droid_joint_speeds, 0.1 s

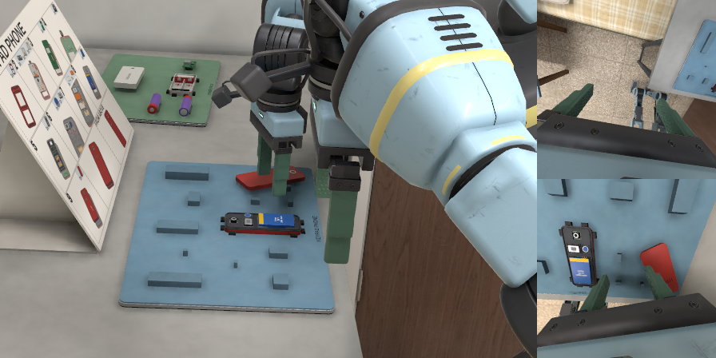R joints 138 54 -112 128 -88 77 55, 410 -230 848, 1 0 -100, 30 -95 0, 62. L joints 145 63 -77 119 118 -113 63, 382 301 1076, 0 0 -100, 0 -100 0, 110. Torso joints 342. Base. Camera 479 1017 1467, -5 -89 -45, -100 2 6

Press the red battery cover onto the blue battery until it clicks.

[0.00, 0.48, -0.01, -0.03, -0.08, 0.09, -1.04, 0.43, -0.01, 0.01, 0.00, 0.00, -0.01, 0.00, -0.01, 0.00, 0.002, 0.000, 0.000, 0.00]
